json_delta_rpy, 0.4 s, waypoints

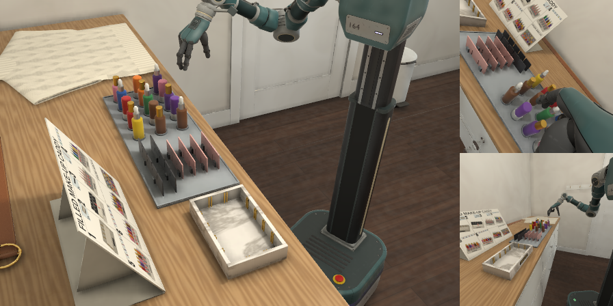R 287 -483 193, 0 0 -100, 100 0 0, 96, tips 15 -12 123, 23 106 124, 6 106 125, -10 40 66, -21 39 60. Base. Camera 1341 560 913, -61 -52 -60, -65 76 2

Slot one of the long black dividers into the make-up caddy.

{"arm": {"position": {"x": 0.0, "y": 0.1, "z": -10.0}, "rotation": {"roll": -0.1, "pitch": 0.0, "yaw": 0.0}, "thumb": {"thumb_x": -0.1, "thumb_y": 0.3, "thumb_z": 0.1}, "index": {"index_x": -0.6, "index_y": 0.1, "index_z": 0.0}, "middle": {"middle_x": -0.7, "middle_y": 0.0, "middle_z": 0.0}, "ring": {"ring_x": -0.1, "ring_y": 0.2, "ring_z": -0.2}, "little": {"little_x": 0.3, "little_y": 0.0, "little_z": 0.0}}}
